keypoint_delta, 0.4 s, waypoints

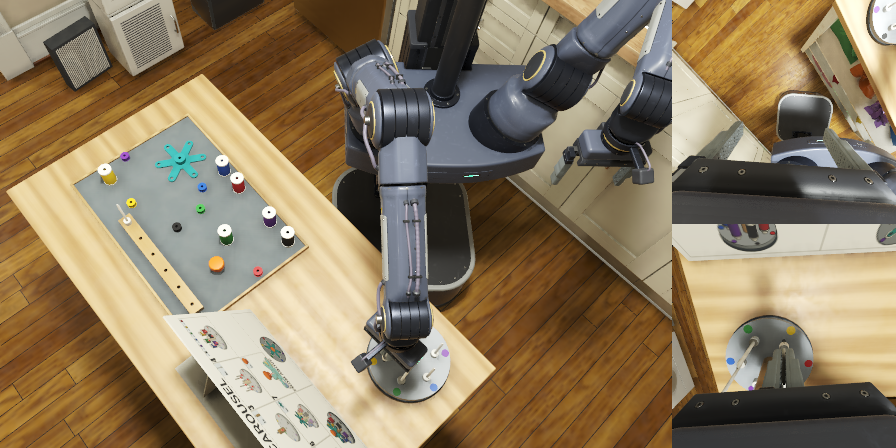R 152 1093 277, 0 100 0, -70 0 72, 4. L 514 891 560, 0 100 0, -100 0 -1, 110. Base. Camera 1185, 4 89 45, 100 -5 0

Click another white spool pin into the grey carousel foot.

R498504500498499503504499497 L500500500500500500500500500 B500500501
